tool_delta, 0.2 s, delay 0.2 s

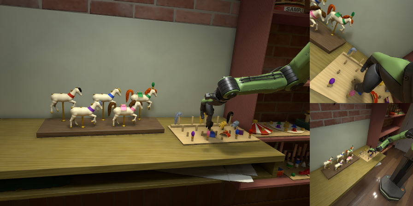R 255 309 969, 0 99 16, -23 -16 96, 26, tips 15 18 125, 15 75 125, 6 43 74, -10 40 66. Base. Camera 412, 2 25 97, 100 -7 0

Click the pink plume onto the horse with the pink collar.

R489476512504503499500t500500500i500500500m500500500r500500500
